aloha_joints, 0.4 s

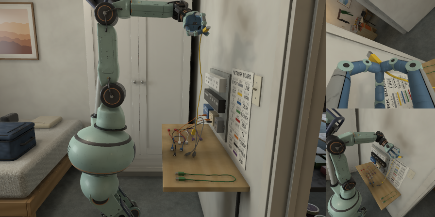R joints 13 -16 100 -61 73 -96, 317 -287 1422, 7 -89 -45, -4 45 -89, 0, tips 0 -8 131, 8 2 133, -8 2 133. Torso joints 285. Base. Camera -144 -1226 1344, 29 93 -23, 96 -30 1
[0.230, -0.274, 1.754, -1.067, 1.280, -1.683, 0.00, 0.000, -0.008, 0.131, 0.008, 0.002, 0.133, -0.008, 0.002, 0.133, 0.285, 0.000, 0.000, 0.000]

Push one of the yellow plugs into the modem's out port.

[0.293, -0.301, 1.769, -1.049, 1.232, -1.725, 0.01, 0.000, 0.001, 0.124, -0.011, -0.006, 0.116, 0.011, -0.006, 0.116, 0.285, 0.000, 0.000, 0.000]
